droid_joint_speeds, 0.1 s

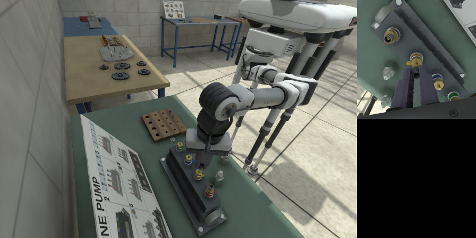R joints -59 103 87 67 79 98 117, 809 255 180, 0 0 -100, 80 -60 0, 11. Torso joints 584. Base. Camera 1063 439 596, -49 -60 -64, -81 58 8

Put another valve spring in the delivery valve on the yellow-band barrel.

[-0.02, -0.02, 0.01, 0.04, 0.01, -0.03, -0.02, 1.00, -0.001, 0.000, 0.000, 0.00]
